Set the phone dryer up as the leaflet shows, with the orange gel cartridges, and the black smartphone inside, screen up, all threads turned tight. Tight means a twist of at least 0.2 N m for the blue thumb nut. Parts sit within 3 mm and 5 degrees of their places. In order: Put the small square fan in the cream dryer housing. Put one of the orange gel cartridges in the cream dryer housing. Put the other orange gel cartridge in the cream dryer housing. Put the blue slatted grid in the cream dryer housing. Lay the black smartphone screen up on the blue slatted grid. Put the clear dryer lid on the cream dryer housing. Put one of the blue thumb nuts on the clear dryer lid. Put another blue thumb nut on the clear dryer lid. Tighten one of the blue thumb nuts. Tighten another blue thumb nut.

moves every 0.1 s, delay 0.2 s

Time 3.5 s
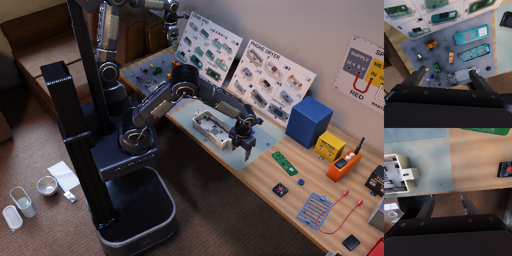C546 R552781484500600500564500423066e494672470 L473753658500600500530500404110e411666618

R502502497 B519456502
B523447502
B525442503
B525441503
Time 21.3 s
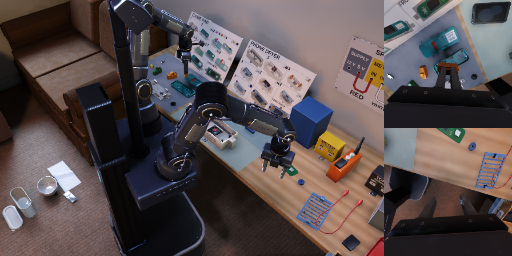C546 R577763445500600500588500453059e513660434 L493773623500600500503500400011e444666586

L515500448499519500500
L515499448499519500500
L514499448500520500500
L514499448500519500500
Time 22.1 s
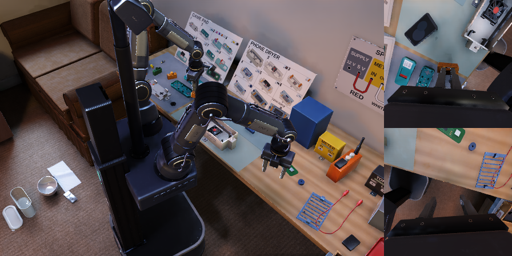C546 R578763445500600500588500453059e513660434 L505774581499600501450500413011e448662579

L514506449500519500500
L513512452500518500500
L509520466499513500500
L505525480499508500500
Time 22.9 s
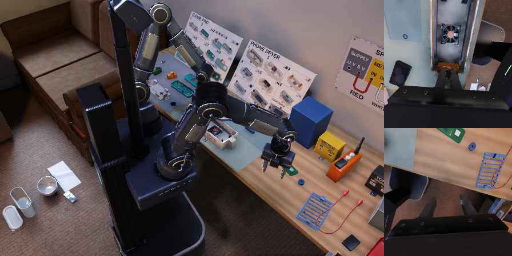C546 R578763445500600500588500453059e513660434 L513785555500600500424500435011e467666576

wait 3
L499499501
L498499502
hold
hold
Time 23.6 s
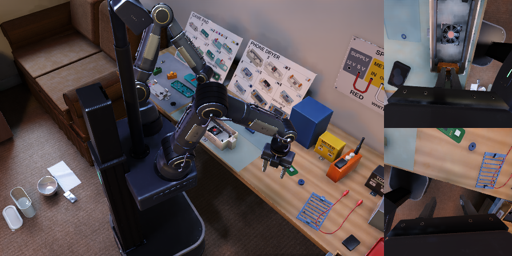C546 R578763445500600500588500453059e513660434 L513785556500600500424500435011e467666577

L499500500
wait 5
L499500501
L498502501
L497504501
L497506501
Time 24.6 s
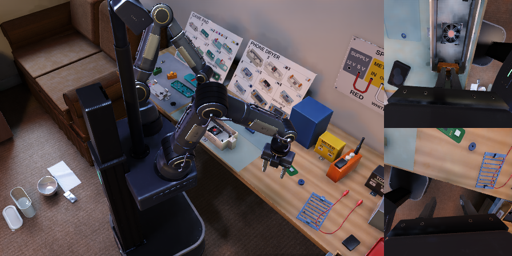C546 R578763445500600500588500453059e513660434 L513786556500600500424500435011e468667577

L498506501
L499505500
R499499500 L499505500
L499505500
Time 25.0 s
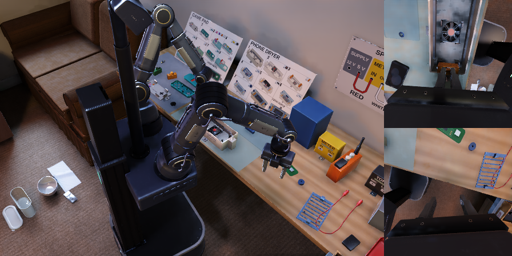C546 R578763445500600500588500453059e513660434 L512788556500600500424500435011e469668577

L499506500
L499506500
L499505500
L499505500
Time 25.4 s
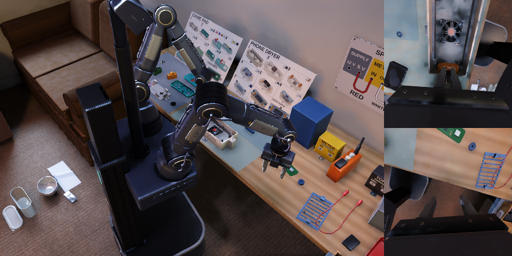C546 R578763445500600500588500453059e513660434 L512791556500600500424500435011e472669577

L499505500
L499506500
L499505500500500499510
hold
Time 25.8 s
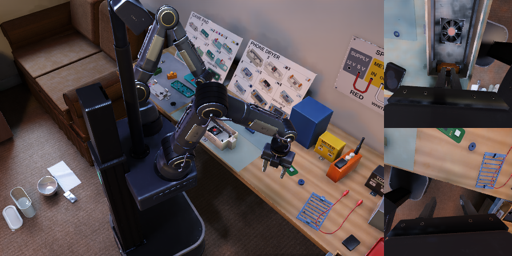C546 R578763445500600500588500453059e513660434 L512793556500600500424500435011e474670577

hold
hold
hold
hold
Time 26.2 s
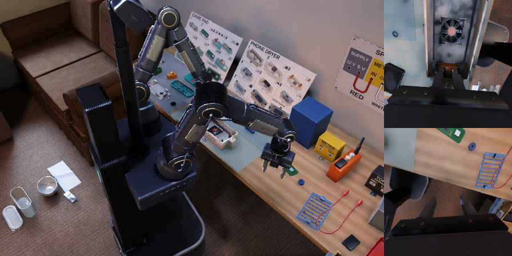C546 R578763445500600500588500453059e513660434 L512794556500600500424500435021e474670576

L499493500
L499485502500500500507
L495475510500501500500
L490470521500503500500
L483475535500504500500
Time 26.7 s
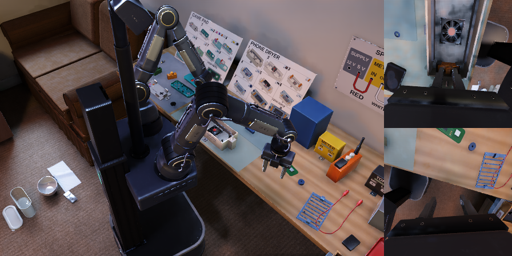C546 R578763445500600500588500453059e513660434 L512789558500600500424501435021e469667577

L479485545500505500500
L476494552500506500500
L476498552500506500500
L475499554500506500500
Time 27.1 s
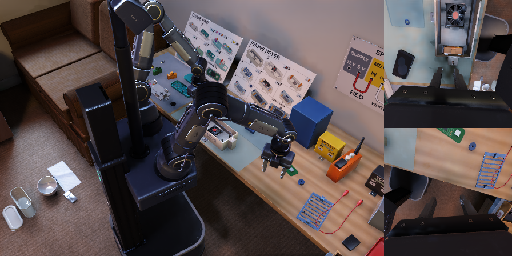C546 R578763445500600500588500453059e513660434 L504782574501600500419501441028e452664582

L476499552500506501500
L476499552501506501500
L476500552501506500500
L476500553501506500500
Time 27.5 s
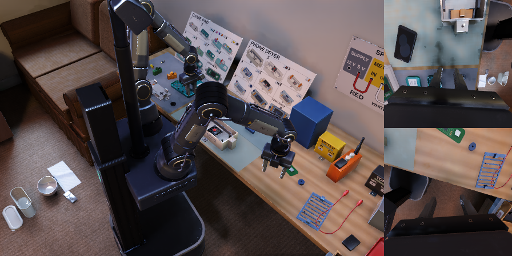C546 R578763445500600500588500453059e513660434 L496781593500600499415500447028e443665585

L476499553501506500500
L477499551500507500500
L477499551500507500500
L476500552501506500500
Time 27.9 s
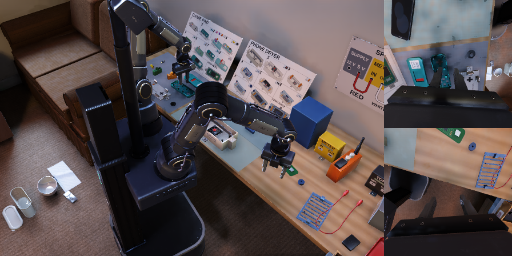C546 R578763445500600500588500453059e513660434 L486781615500600500411500454028e438667588

L476500552501506500500
L477502550501506500500
L478506549500506500500
L482512540500505500500
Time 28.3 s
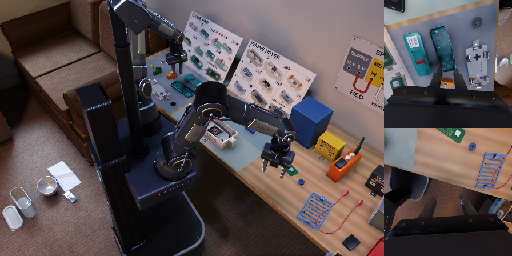C546 R578763445500600500588500453059e513660434 L477781636500600500407500462028e436671595

L487516528501503500500
L492516515
L496512506501501500500
L499506501
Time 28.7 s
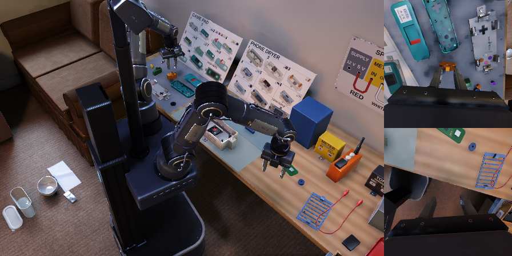C546 R577763445500600500588500453059e513660434 L470787651500600500405500468028e436678602

hold
hold
hold
hold
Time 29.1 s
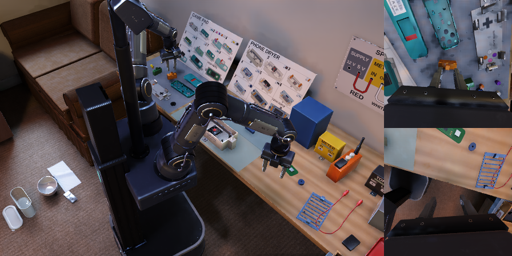C546 R577763445500600500588500453059e513660434 L470790652500600500405500469028e437679603

L500499499
L500499498
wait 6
L500503500
L500507501
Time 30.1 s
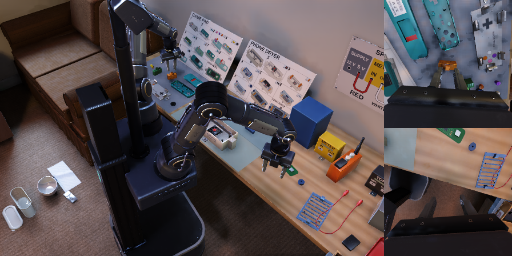C546 R577763445500600500588500453059e513660434 L470790652500600500405500469028e437679603

L500513501
L499516501500499501500
L499513501
L499509500500500500472
